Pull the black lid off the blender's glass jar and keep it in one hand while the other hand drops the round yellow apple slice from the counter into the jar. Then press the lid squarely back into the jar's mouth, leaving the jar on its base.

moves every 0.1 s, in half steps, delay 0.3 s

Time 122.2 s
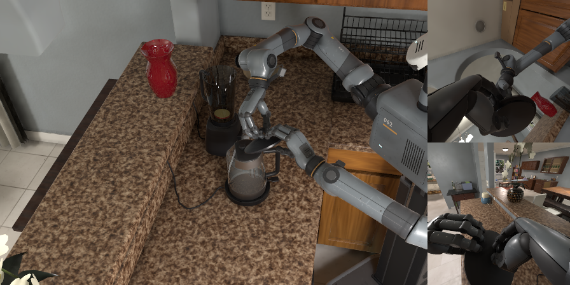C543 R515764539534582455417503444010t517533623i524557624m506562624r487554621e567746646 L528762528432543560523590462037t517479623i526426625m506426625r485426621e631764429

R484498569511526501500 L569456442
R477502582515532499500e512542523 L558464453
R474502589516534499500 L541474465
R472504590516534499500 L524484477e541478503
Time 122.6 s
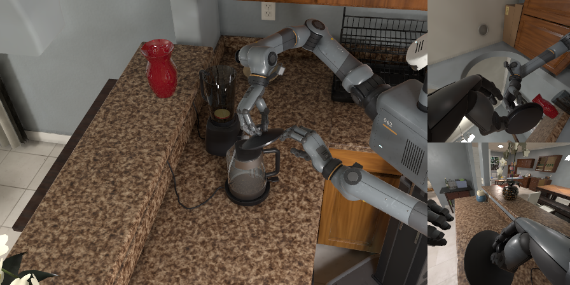C543 R513765547530585456412506452010t517533623i524557624m506562624r487554621e568754650 L541754516432542560523590463037t517479623i526426625m506426625r485426621e650754425

R471502588516534499500 L509494490e516488503
R471502588516534499500 Le503494501
R473502588516532499500
R475502587519532500500
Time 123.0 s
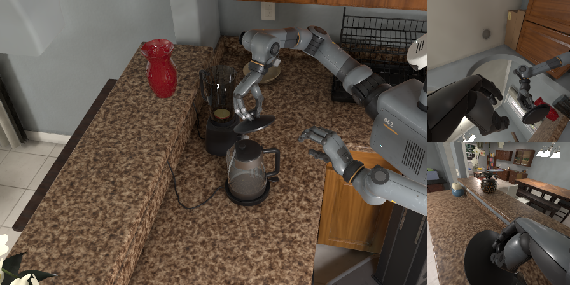C543 R507766566520589459403511477010t517533623i524557624m506562624r487554621e571762654 L549749509432542560523590463037t517479623i526426625m506426625r485426621e660749425

R475502589519534500500
R475502589516534499500
R475502587516534499500
R472502586516534499500
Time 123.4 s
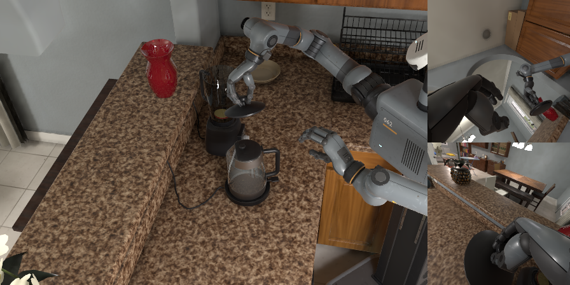C543 R501767586511593466401513503010t517533623i524557624m506562624r487554621e573765656 L549749509433542561523590463037t517479623i526426625m506426625r485426621e659749425

R473502588516534499500
R473504588516534499500e510488503
R475502587517534500500
R474502585519532500500
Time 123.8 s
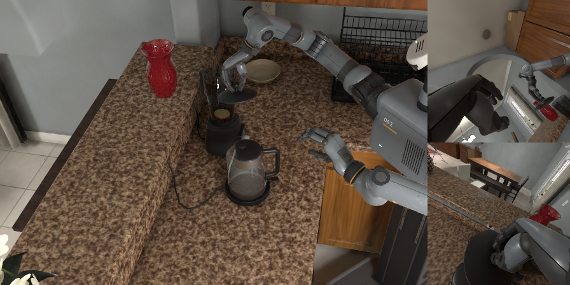C543 R495768605505597475405513530010t517533623i524557624m506562624r487554621e575766657 L549749509433542560523590463037t517479623i526426625m506426625r485426621e659749425

R474500585518534498500
R472502586516534499500
R472504586517534500500
R472504584517532500500
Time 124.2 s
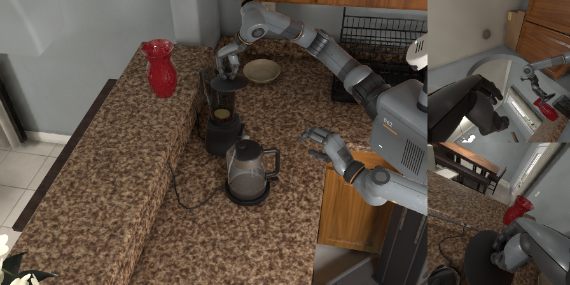C543 R489769625501599486416508554010t517533623i524557624m506562624r487554621e576764657 L549749509432542560523590463037t517479623i526426625m506426625r485426621e660749426

R474504579515530499500
R478512567513526500500
R485524548511518501500
R490530527508510499500
